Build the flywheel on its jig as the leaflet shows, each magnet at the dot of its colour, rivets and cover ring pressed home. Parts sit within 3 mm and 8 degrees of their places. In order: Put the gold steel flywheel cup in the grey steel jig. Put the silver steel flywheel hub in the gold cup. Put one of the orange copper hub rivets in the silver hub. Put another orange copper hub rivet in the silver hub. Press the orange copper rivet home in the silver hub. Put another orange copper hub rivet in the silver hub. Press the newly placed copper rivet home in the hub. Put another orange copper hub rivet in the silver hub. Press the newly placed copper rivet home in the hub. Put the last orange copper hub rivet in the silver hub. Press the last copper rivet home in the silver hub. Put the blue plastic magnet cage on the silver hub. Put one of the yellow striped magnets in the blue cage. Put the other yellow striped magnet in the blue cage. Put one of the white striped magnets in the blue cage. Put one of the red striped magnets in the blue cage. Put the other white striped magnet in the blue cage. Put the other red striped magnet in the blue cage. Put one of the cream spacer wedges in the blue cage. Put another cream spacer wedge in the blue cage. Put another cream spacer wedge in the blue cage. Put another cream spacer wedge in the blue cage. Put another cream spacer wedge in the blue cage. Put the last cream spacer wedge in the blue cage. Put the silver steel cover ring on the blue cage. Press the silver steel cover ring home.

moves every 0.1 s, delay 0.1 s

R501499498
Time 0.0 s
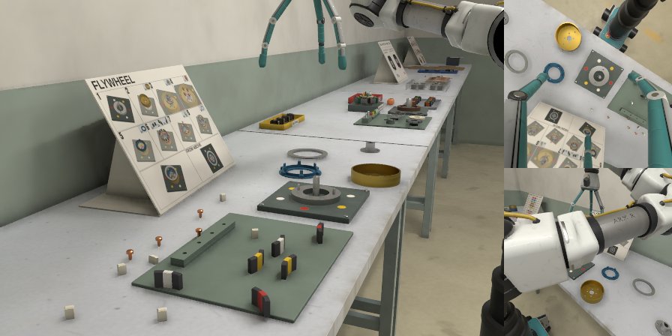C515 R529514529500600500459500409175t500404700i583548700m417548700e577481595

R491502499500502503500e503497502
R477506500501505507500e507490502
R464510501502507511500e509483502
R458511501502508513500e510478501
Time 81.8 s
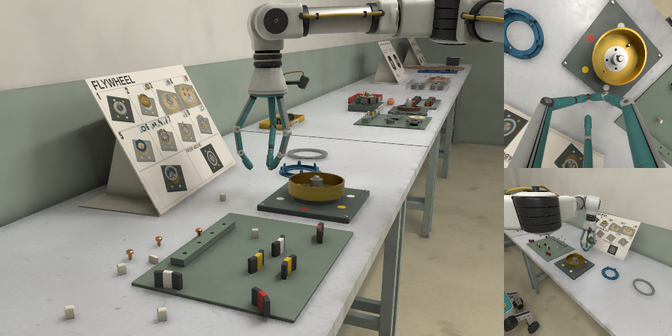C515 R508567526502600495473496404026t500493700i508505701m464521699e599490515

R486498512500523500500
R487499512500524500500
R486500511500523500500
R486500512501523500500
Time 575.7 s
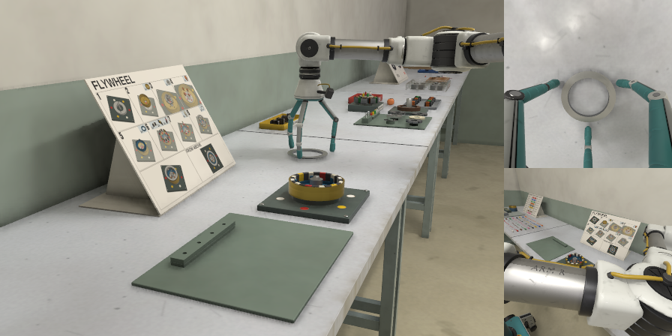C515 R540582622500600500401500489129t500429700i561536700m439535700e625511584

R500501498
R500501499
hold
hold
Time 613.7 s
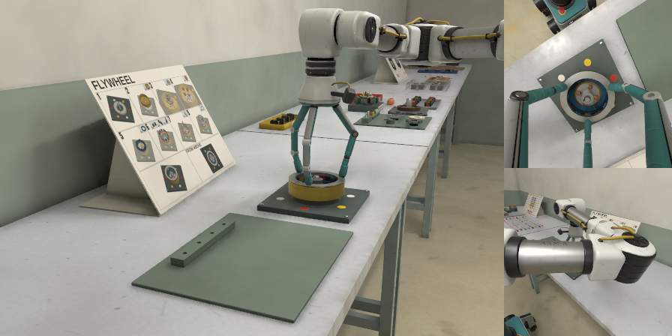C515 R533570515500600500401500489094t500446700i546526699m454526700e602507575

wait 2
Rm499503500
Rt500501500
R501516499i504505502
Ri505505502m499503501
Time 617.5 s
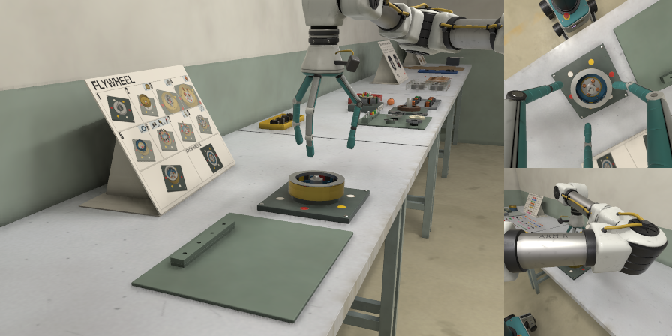C515 R535555517500600500401500489113t500437700i554531700m446531700e603499576

R522472524t500484500i515509500m485509500
R526474529t500484500i515509500m485509500
R528475530t500485500i515509500m486508500
R527475530t500489500e541483512
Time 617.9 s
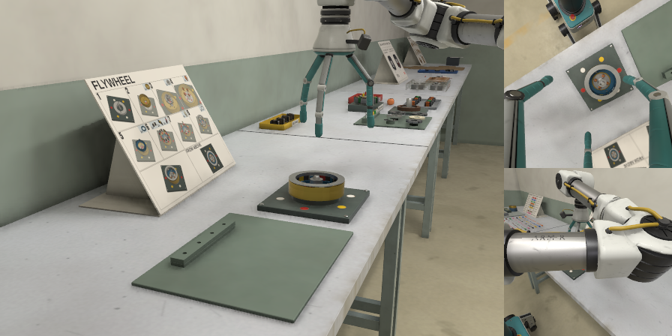C515 R543545526500600500401500489165t500412700i577544700m423544700e611495580

R526475528
R519481520
hold
hold
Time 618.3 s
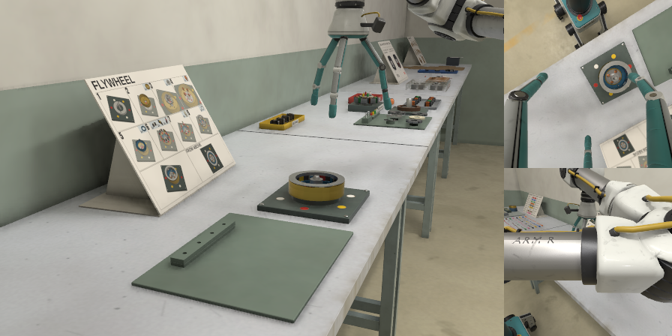C515 R550538535500600500401500489175t500403700i584549700m417548700e624490583

hold
hold
hold
hold
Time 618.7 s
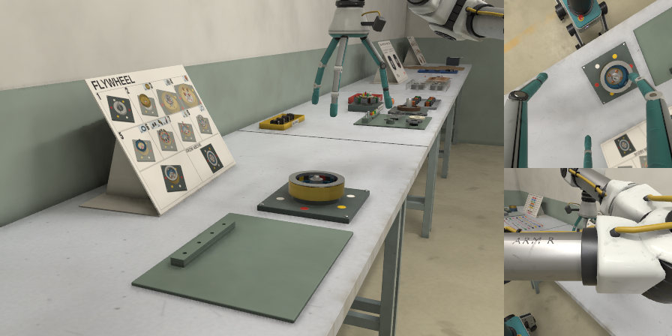C515 R551537535500600500401500489175t500403700i584549700m417548700e624489583

hold
hold
hold
hold
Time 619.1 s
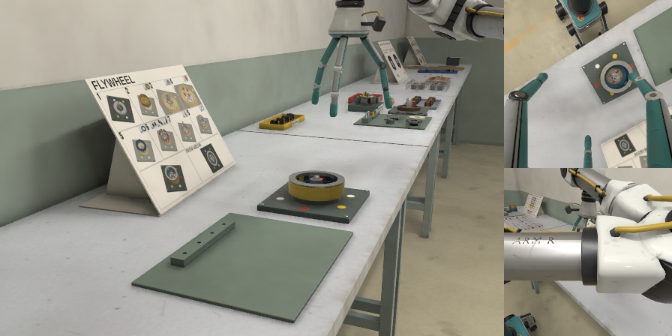C515 R551537536500600500401500489175t500403700i584549700m417548700e624489583

hold
hold
hold
hold
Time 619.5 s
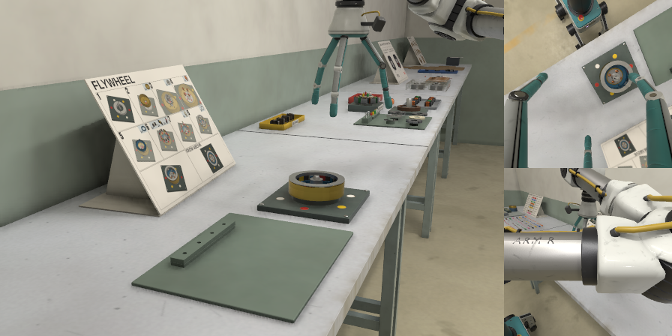C515 R551537535500600500401500489175t500403700i584549700m417548700e624489583

done
